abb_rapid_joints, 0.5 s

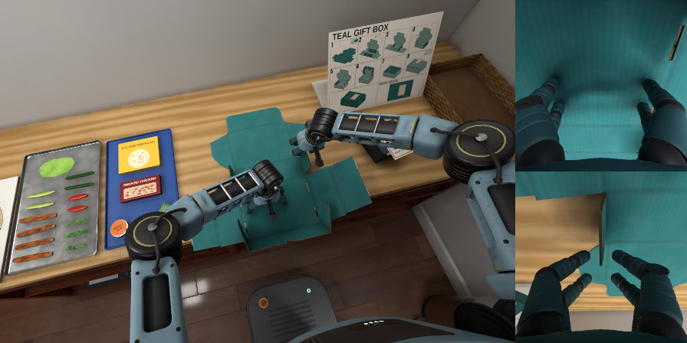R joints 90 22 -119 70 -95 52 145, 603 -139 941, 28 0 -96, 1 100 0, 27, tips 18 -22 131, 19 22 131, -19 22 131, -19 -21 131. L joints 73 15 -106 77 -103 67 156, 463 33 875, 0 0 -100, 1 100 0, 108, tips 18 62 131, 19 -62 131, -19 -61 131, -19 61 131. Torso joints 817. Base. Camera 215 104 1681, 41 -8 -91, -23 -97 -2
T_ROB_R: MoveAbsJ [89.6,21.7,-119.2,70.3,-94.6,52.1,144.9], vmax, fine, tool0;
T_ROB_R: g_MoveTo 27.4;
T_ROB_R: Set_thumb [18.4,-21.7,131.2];
T_ROB_R: Set_index [18.6,22.0,131.4];
T_ROB_R: Set_middle [-18.6,22.0,131.4];
T_ROB_R: Set_ring [-18.6,-21.5,131.3];
T_ROB_L: MoveAbsJ [73.0,14.7,-105.7,76.9,-102.9,67.2,156.5], vmax, fine, tool0;
T_ROB_L: g_MoveTo 107.5;
T_ROB_L: Set_thumb [18.5,61.7,131.1];
T_ROB_L: Set_index [18.6,-62.0,131.0];
T_ROB_L: Set_middle [-18.6,-61.4,131.0];
T_ROB_L: Set_ring [-18.6,61.4,131.2];
Set_torso [816.8];
Set_base [0.0,0.0,0.0];

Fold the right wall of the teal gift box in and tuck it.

T_ROB_R: MoveAbsJ [89.4,21.4,-119.0,69.7,-94.2,52.3,144.5], vmax, fine, tool0;
T_ROB_R: g_MoveTo 0.0;
T_ROB_R: Set_thumb [18.3,-5.7,130.4];
T_ROB_R: Set_index [18.6,6.9,129.5];
T_ROB_R: Set_middle [-18.6,22.4,131.4];
T_ROB_R: Set_ring [-18.6,-21.8,131.3];
T_ROB_L: MoveAbsJ [72.0,14.3,-106.1,75.5,-103.0,66.3,155.8], vmax, fine, tool0;
T_ROB_L: g_MoveTo 105.3;
T_ROB_L: Set_thumb [18.5,60.5,131.8];
T_ROB_L: Set_index [18.6,-61.0,131.0];
T_ROB_L: Set_middle [-18.6,-60.5,131.9];
T_ROB_L: Set_ring [-18.6,60.3,131.9];
Set_torso [815.9];
